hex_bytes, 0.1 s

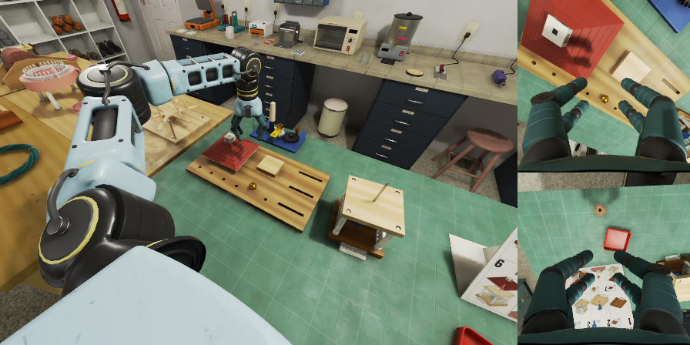R 491 270 -94, 0 100 0, -83 0 55, 26, tips 19 -22 131, 19 21 131, -19 22 131, -19 -21 131. L -32 410 550, 0 100 -1, 100 0 6, 44, tips 18 30 131, 19 -30 131, -19 -30 131, -19 30 131. Base. Camera 590, 0 74 67, 100 0 0

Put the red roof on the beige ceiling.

800800800800800800C448008008008008008008008008008008008008D37518367FE7FC79A9B4800800800800800800800800800800800800800800800
